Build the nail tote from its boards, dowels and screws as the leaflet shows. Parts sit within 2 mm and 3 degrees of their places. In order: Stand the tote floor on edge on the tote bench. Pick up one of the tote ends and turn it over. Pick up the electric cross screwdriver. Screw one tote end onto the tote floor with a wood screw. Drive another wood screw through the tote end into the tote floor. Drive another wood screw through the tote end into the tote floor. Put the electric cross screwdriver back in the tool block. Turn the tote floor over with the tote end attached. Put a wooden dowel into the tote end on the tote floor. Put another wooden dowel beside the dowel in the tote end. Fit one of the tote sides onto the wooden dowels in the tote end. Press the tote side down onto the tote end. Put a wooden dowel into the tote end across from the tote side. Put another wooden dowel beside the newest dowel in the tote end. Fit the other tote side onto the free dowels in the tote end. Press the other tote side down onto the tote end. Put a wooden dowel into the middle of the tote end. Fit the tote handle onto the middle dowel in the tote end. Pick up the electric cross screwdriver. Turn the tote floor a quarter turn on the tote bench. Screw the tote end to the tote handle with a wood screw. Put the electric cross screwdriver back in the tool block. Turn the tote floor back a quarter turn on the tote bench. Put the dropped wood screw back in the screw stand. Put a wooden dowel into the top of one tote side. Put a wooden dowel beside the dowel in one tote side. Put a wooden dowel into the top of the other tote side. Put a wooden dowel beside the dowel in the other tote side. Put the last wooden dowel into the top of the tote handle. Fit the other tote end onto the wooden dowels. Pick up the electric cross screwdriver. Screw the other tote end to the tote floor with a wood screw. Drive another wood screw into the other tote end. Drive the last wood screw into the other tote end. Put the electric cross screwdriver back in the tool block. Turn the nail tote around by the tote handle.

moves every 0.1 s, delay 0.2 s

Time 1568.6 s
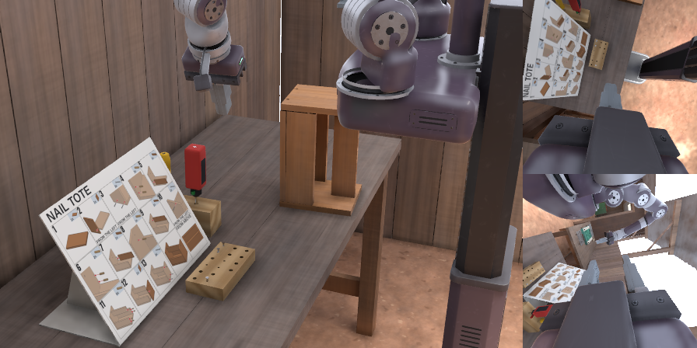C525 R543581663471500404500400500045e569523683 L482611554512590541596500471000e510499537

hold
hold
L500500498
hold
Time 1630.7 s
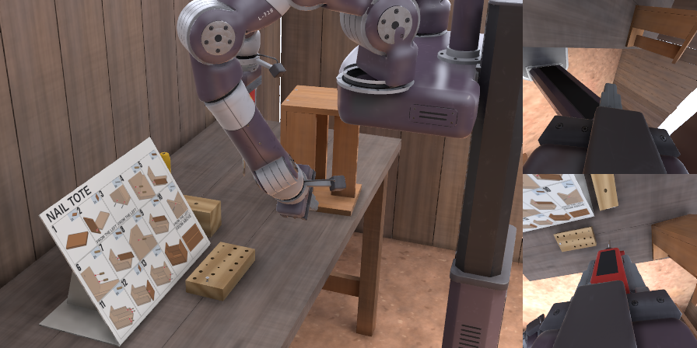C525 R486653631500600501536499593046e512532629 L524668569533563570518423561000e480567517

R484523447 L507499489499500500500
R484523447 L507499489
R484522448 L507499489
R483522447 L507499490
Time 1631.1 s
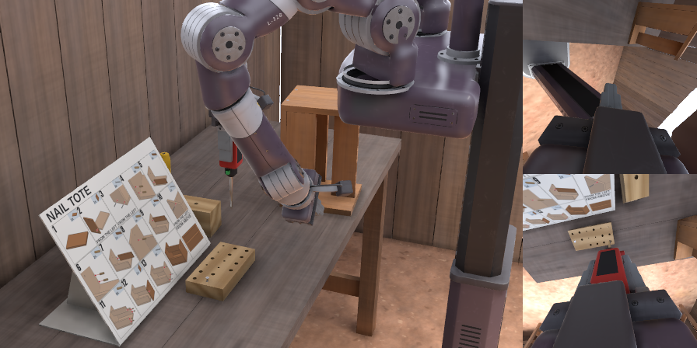C525 R479664609500600502536498593046e508545614 L526668564533564570518423562000e483567509

R483521449 L505499492
R485522454 L504500494
R488521464 L504500496
R493519477 L503499497
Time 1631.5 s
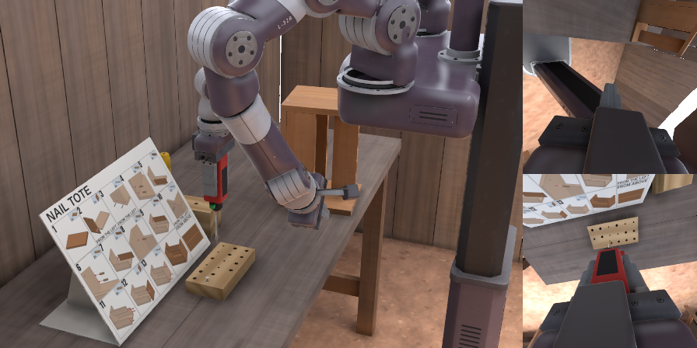C525 R472674588500600502536498593046e508560601 L528667559532564570518423562000e486567503

R497516489 L503499497
R499512496499500501500 L503499497
R501507499 L504499498
R501502500 L503500499
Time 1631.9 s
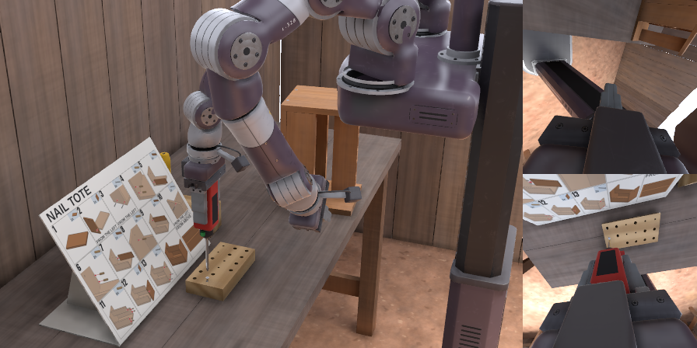C525 R469682579500600501536499593046e509570598 L529667558533564570518423562000e488567500

hold
hold
hold
hold
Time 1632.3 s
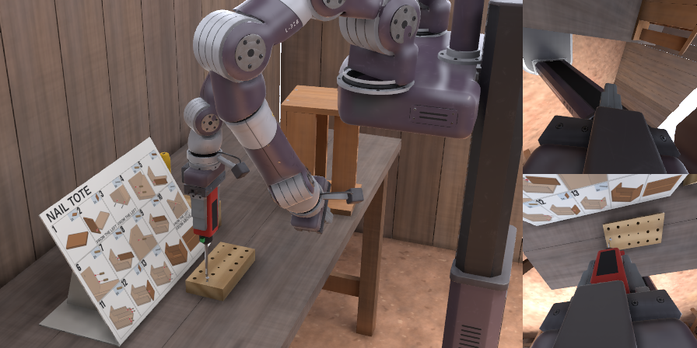C525 R469684579499600501536500593046e509571598 L529668557533564570518423562000e488567499

R502498501
R502498502
hold
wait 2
R501498502
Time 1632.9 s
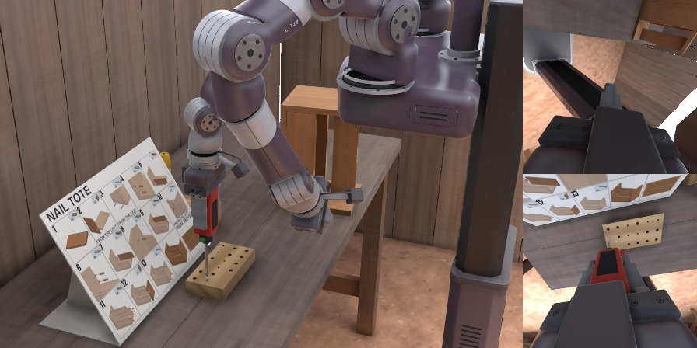C525 R469684579499600501536500593046e509571598 L529668557533564570518423562000e488567499

hold
R501501502
R501503501
R501504501
R502504501
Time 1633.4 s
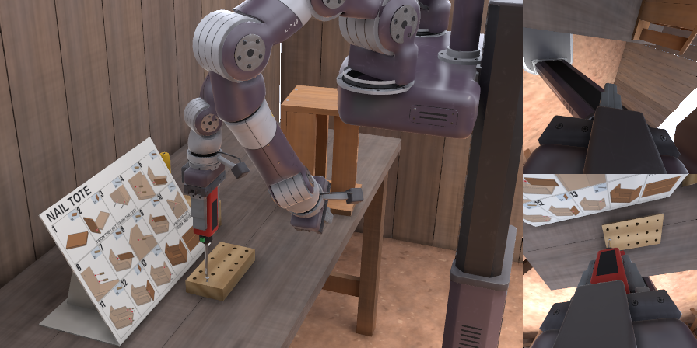C525 R469684580499600501536500593046e509572598 L529668557533564570518423562000e488567499

hold
hold
hold
hold
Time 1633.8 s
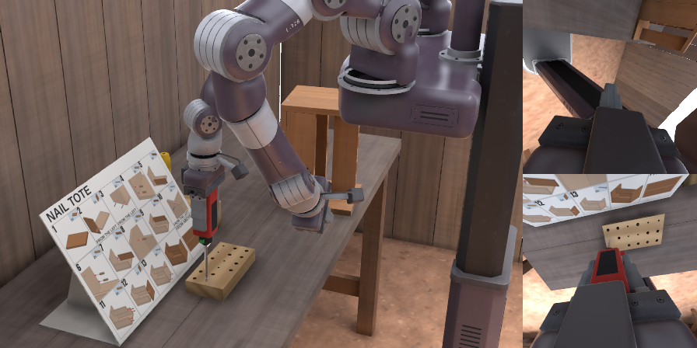C525 R469685580499600501536500593046e509573598 L530668557533564570518423562000e488567499

hold
hold
R503498501
R503494501
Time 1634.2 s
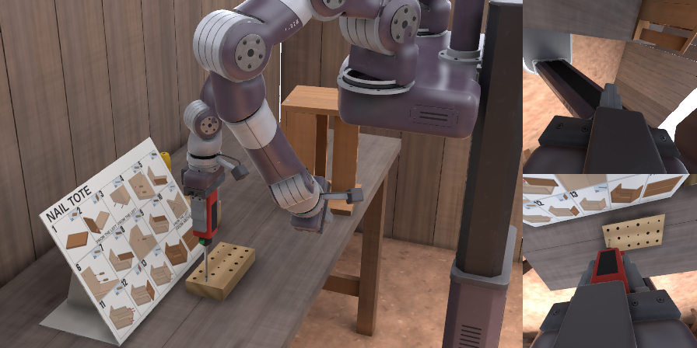C525 R469685580499600501536500593046e509573598 L530668557533564570518423562000e488567499

R501488501
R501483500
R502478500
R502474500
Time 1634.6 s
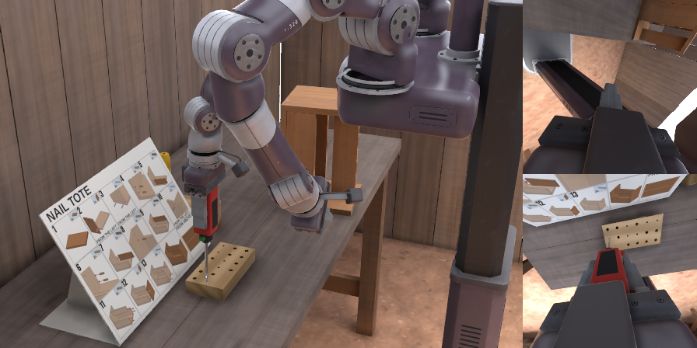C525 R469682580499600501536500593046e509569598 L529668557533564570518423562000e488567499

R501470501
R501470501
R501480501
hold
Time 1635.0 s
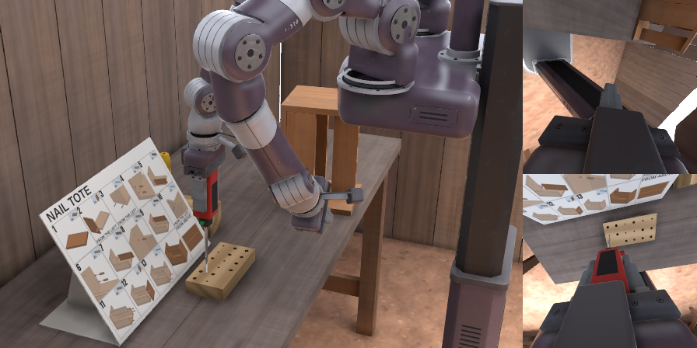C525 R469671580499600501536500593046e509558599 L529668557533564570518423562000e488567499

R502498501
hold
R502497501
R505494506
R510490512
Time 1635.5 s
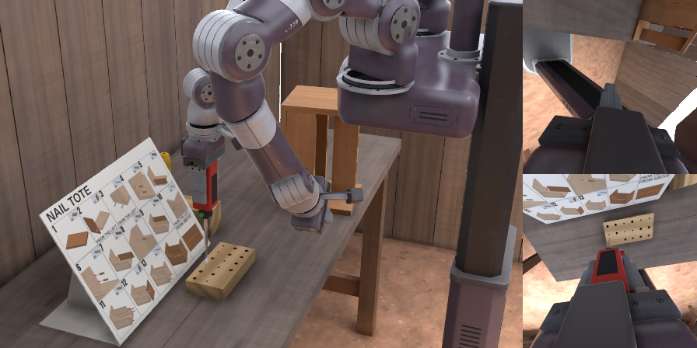C525 R469669580499600501536500593046e509557599 L529668557533564570518423562000e488567499

R518483523
R525477533
R530472540
R532470543500500499500
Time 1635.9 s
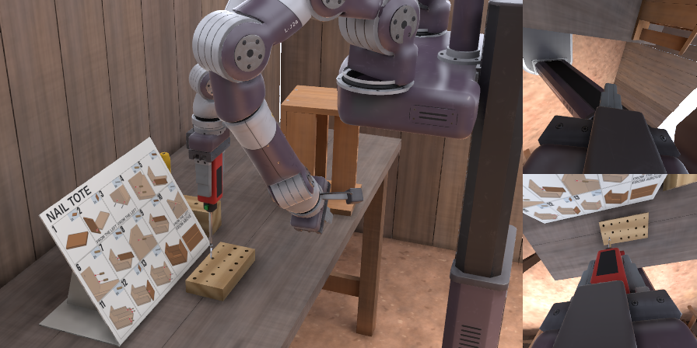C525 R474664587499600500536500593046e511546603 L529668557533564570518423561000e488567499

R534469544
R534469544
R534469544
R534469544
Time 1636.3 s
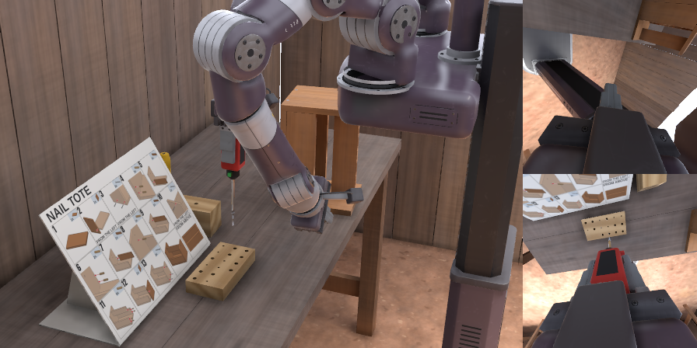C525 R486652604499600500535501594046e516529615 L529668557533564570518423562000e488567499

R535469544
R534468544
R534469543
R534470543501500499500
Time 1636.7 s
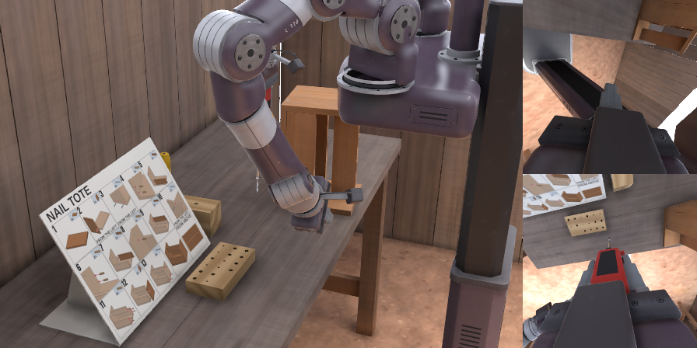C525 R499640623499600499535501593046e526515627 L529668557533564570518423561000e488567499

R535470542
R534471541
R535472541
R536472541
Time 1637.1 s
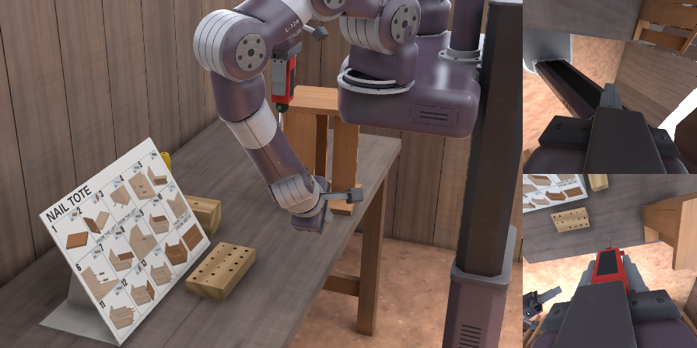C525 R513627640499600499535501594046e541504638 L529668557533564570518423561000e488567499

R538473542
R539475542
R540476542 L501499500
R540477542502500498500
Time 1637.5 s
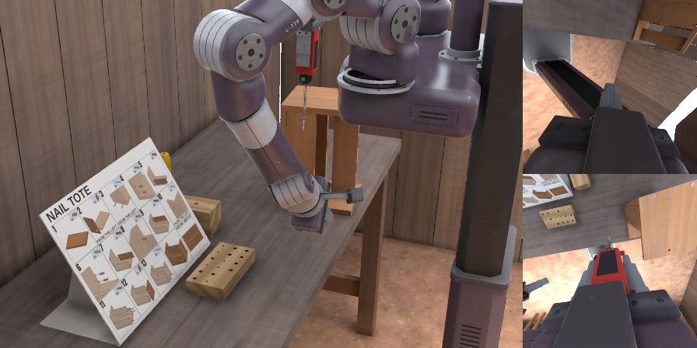C525 R527616657499600499535501594046e558496644 L530668557533564570518423562000e488567499

R540479542
R539480542
R538482542
R536486539
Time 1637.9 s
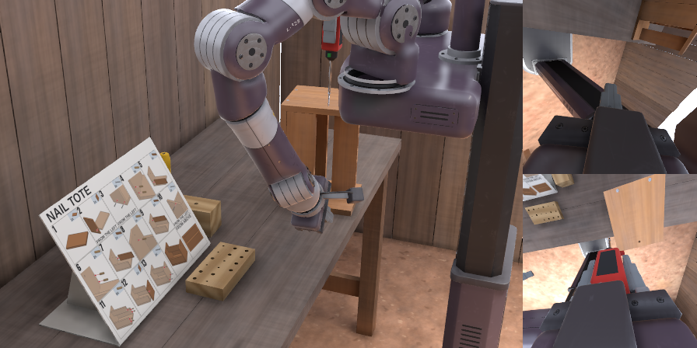C525 R542608674499600500535501594046e569492645 L530667557533564570518423562000e488567499

R529494531
R520502522
R510510512
R504514505
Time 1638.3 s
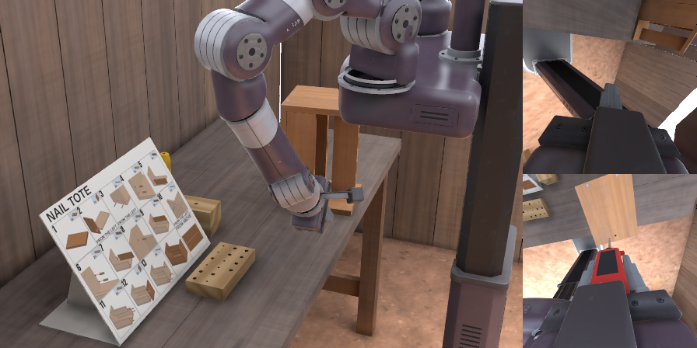C525 R555604689499600500535500594046e573493649 L530667557533564570518423562000e488567499

R501512501
R500507500
hold
R501500500
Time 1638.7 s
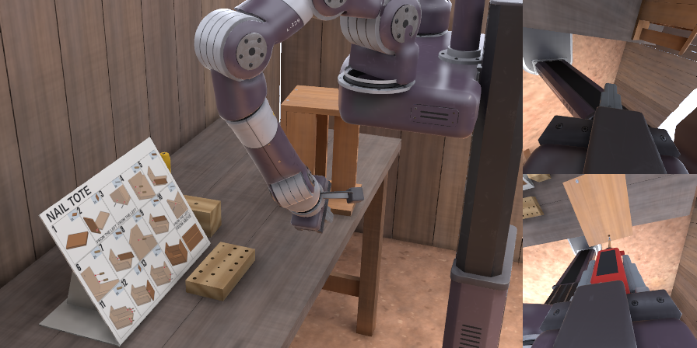C525 R557609691500600500535500594046e571495654 L530667557533564570518423562000e488567499

hold
hold
hold
hold
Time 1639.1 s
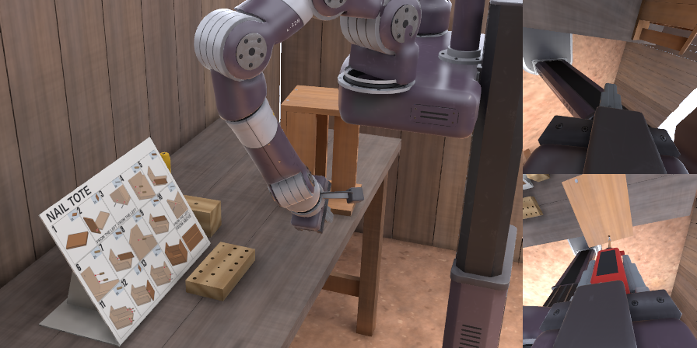C525 R557610691500600500535500594046e571495654 L530667557533564570518423562000e488567499

hold
R500499499
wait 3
R500501501
R500503501499500500500
R500504501
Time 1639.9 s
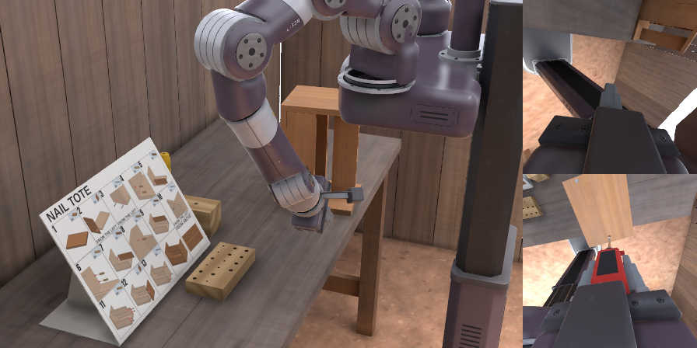C525 R556610691500600500535500594046e571495654 L530667557533564570518423562000e488567499

R501504500
R501504500
R501503499
hold
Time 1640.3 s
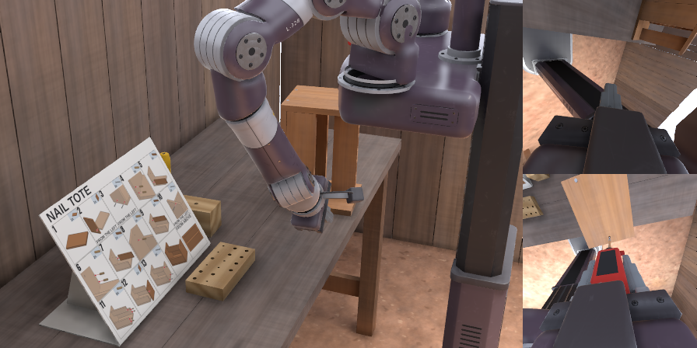C525 R556613691500600499535501594046e570496657 L530667557533564570518423562000e488567499

hold
R501499500
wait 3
R500502500
R500506500
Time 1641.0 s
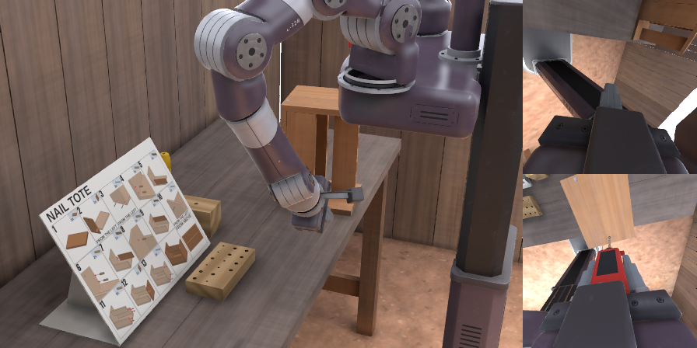C525 R556613691500600499535501594046e570496657 L530667557533564570518423562000e488567499

R501509500
R501508500
R501507500
R500504500
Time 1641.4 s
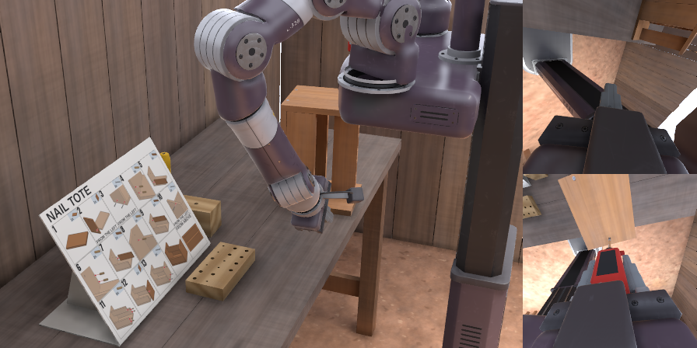C525 R556617691500600499535501594046e568498660 L530667557533564570518423562000e488567499

R501503500
hold
hold
hold
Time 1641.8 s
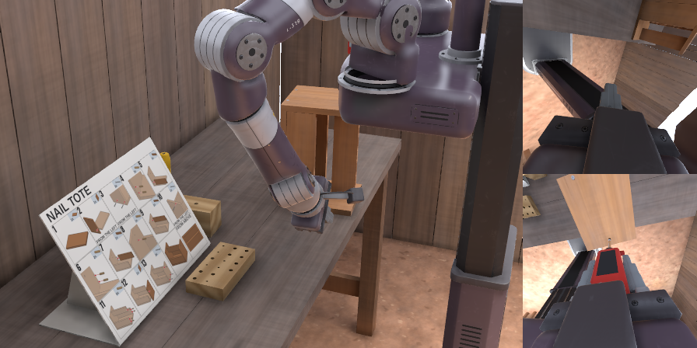C525 R556618691500600500535500594046e568499661 L530667557533564570518423562000e488567499

R500502500
hold
hold
R501504500
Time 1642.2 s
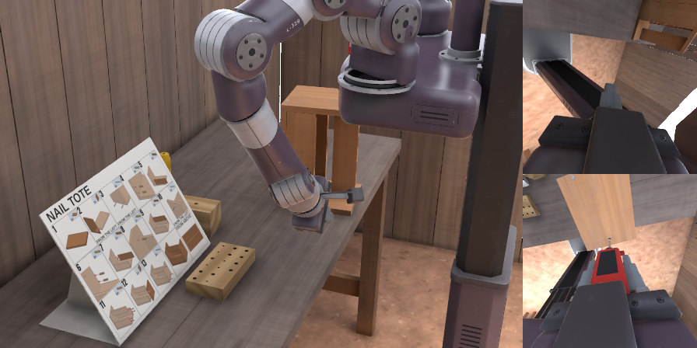C525 R556618691500600500535500594046e568499661 L530667557533564570518423562000e488567499

R501506500
R501507500
R500508500
R500509500
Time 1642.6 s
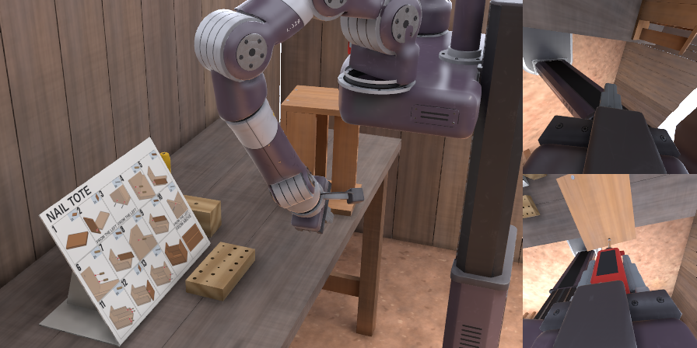C525 R556618691500600500535500594046e568499661 L530667557533564570518423561000e488567499

hold
hold
hold
R501509500
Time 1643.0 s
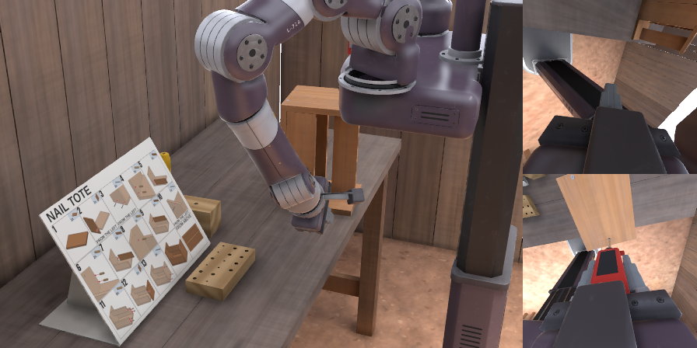C525 R556618691500600500535500594046e568499662 L530668557533564570518423561000e488567499

hold
hold
R500509500
hold
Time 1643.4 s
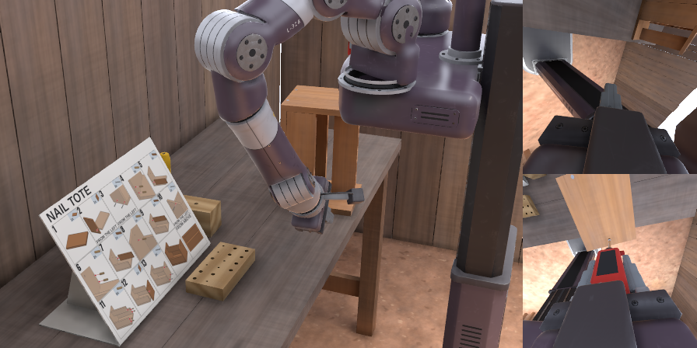C525 R556619691500600500535500594046e568499662 L530667557533564570518423561000e488567499

hold
R501509500
hold
R501509500
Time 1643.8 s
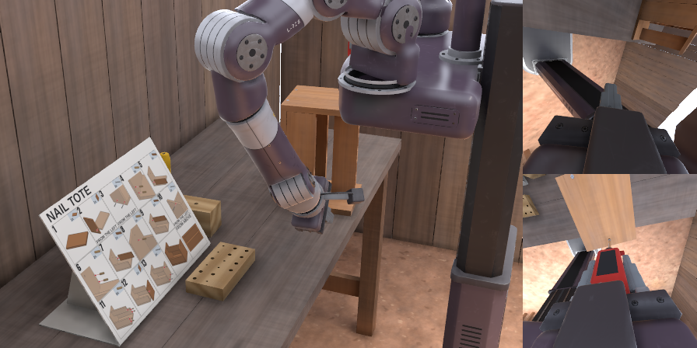C525 R556619691500600500535500594046e568499662 L530667557533564570518423561000e488567499

hold
R500509500
hold
R500509500
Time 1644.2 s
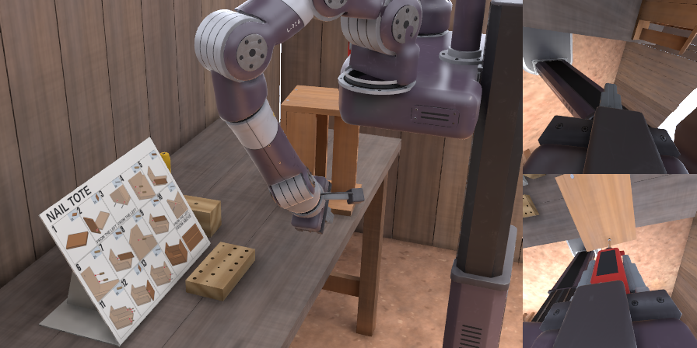C525 R556619691500600500535500594046e567500662 L530667557533564570518423561000e488567499

R501509500
R501509500
hold
R500509500
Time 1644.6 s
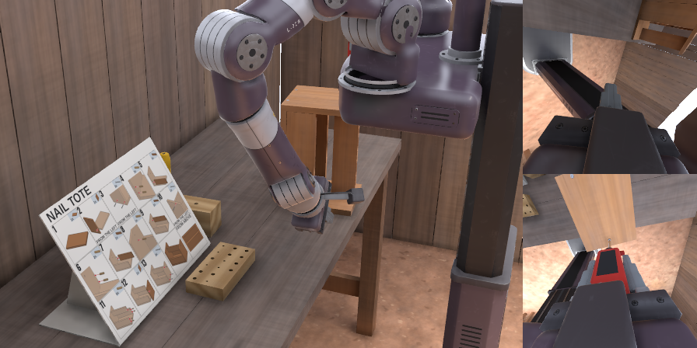C525 R556620691500600500534500594046e567500663 L530667557533564570518423561000e488567499

R500509500
hold
R501509500
R501509501
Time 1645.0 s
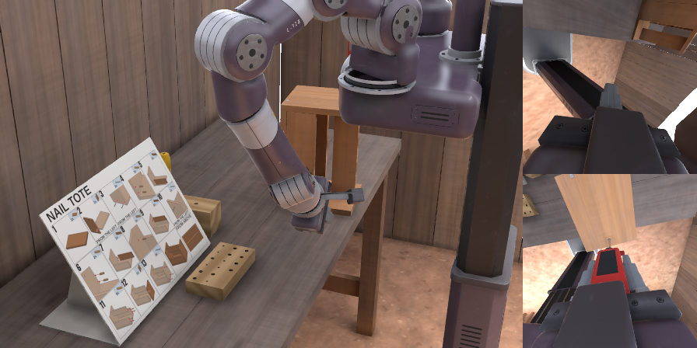C525 R556620691500600500534499594046e567500663 L530667557533564570518423561000e488567499

hold
R500509500
R500509500
hold
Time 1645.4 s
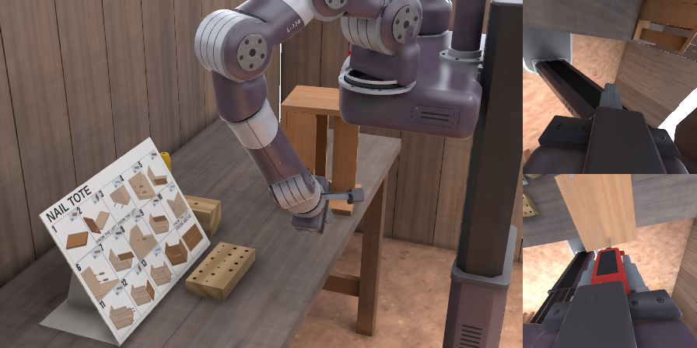C525 R556620691500600500534500594046e567500663 L530667557533564570518423561000e488567499

R501509500
R501509500
hold
R500509500
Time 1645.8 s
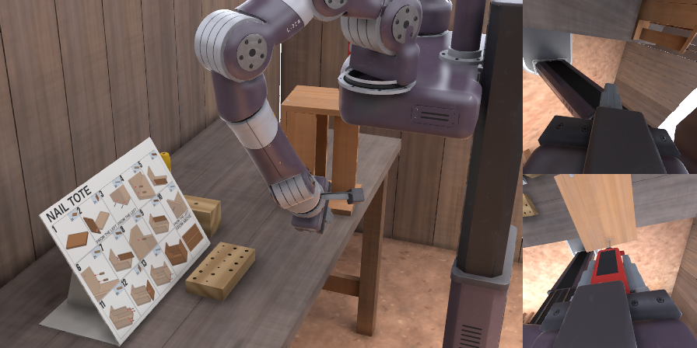C525 R556621691500600500534500594046e567500664 L530667557533564570518423561000e488567499

R500509500
hold
R501509501
R501509501
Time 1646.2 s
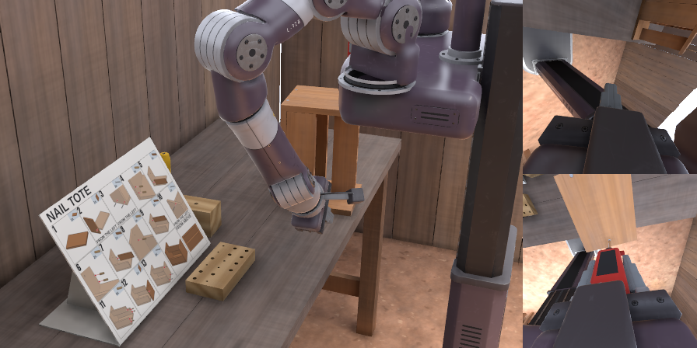C525 R556621691500600500534499594046e567501664 L530667557533564570518423561000e488567499

hold
R500509500
R500509500
hold
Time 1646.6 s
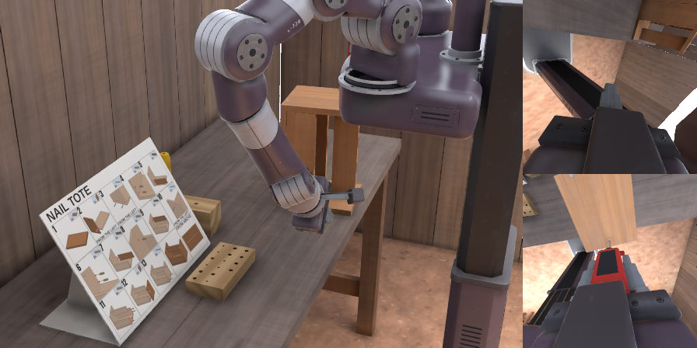C525 R556621691500600500534500594046e567501664 L530667557533564570518423561000e488567499

R501509500
hold
hold
hold
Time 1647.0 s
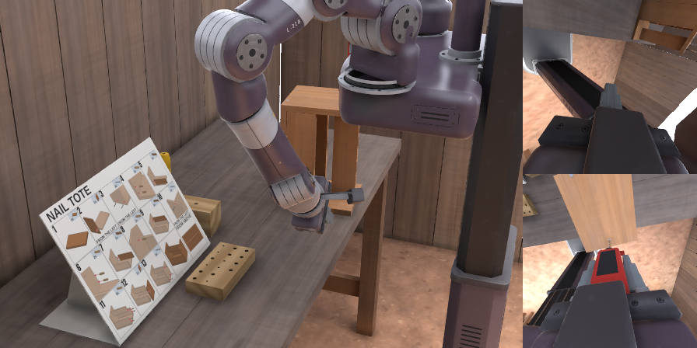C525 R556622691500600500534500594046e567501664 L530667557533564570518423561000e488567499

hold
hold
hold
R500509500
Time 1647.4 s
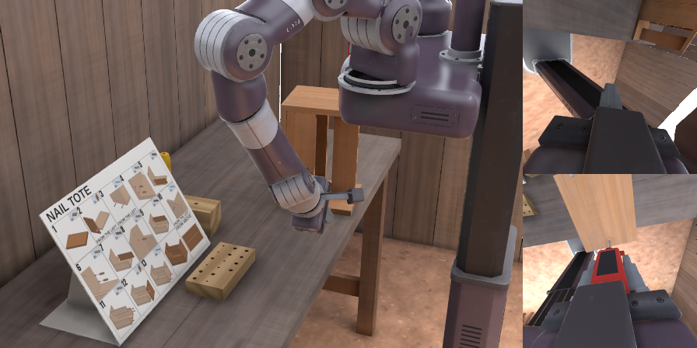C525 R556622691500600500534500594046e567501664 L530667557533564570518423561000e488567499

hold
hold
R501510501
hold
